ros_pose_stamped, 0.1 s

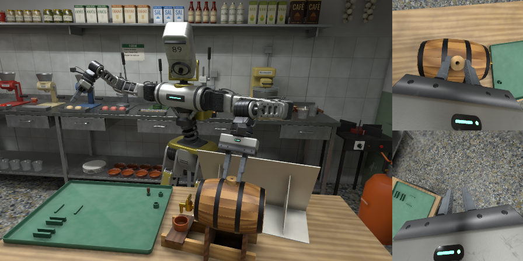R 374 -473 1166, 55 -29 -78, -47 -88 0, 23. L 462 502 1058, 46 6 -89, 16 -99 1, 32. Base. Camera 1074 784 1403, -79 -54 -29, -57 82 2
right_pose: {position: {x: 0.3737, y: -0.4735, z: 1.1664}, orientation: {x: 0.917, y: -0.227, z: 0.319, w: 0.080}}
right_gripper: {position: 0.0231}
left_pose: {position: {x: 0.4622, y: 0.5015, z: 1.0585}, orientation: {x: -0.968, y: -0.078, z: -0.236, w: 0.014}}
left_gripper: {position: 0.0322}
base: {forward: 0.0000, left: 0.0000, turn_left: 0.000}

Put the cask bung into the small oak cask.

right_pose: {position: {x: 0.3736, y: -0.4737, z: 1.1664}, orientation: {x: 0.917, y: -0.227, z: 0.319, w: 0.080}}
left_pose: {position: {x: 0.4622, y: 0.5016, z: 1.0584}, orientation: {x: -0.968, y: -0.078, z: -0.236, w: 0.014}}
left_gripper: {position: 0.0482}
base: {forward: 0.0001, left: 0.0001, turn_left: 0.000}
